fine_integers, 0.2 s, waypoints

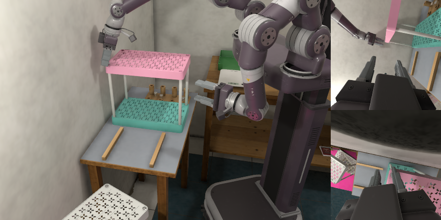R 683 -233 330, 32 -4 -95, -9 -100 1, 31. L 366 49 289, 66 -75 2, 2 -2 -100, 54. Base. Camera 738 990 819, -21 -83 -52, -97 25 -1
68309,-23327,32994,30717,-1390,4998,3143,36552,4931,28948,-6643,17802,-18221,5383,0,0,0

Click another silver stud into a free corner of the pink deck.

68119,-23251,31060,30771,-1393,4900,3147,36517,4955,28967,-6575,17777,-18234,5383,-2,1,-1
